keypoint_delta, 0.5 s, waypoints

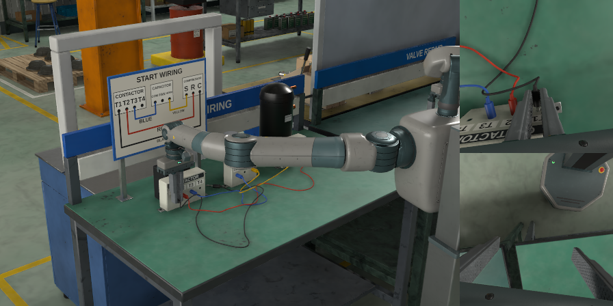R 819 810 2241, 0 100 0, -91 0 -42, 128. L -192 1009 2012, 1 100 0, -76 0 -65, 14. Base. Camera 1066, 0 38 92, 100 0 0

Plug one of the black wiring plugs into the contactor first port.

R499500501 L493500511504500515484500497
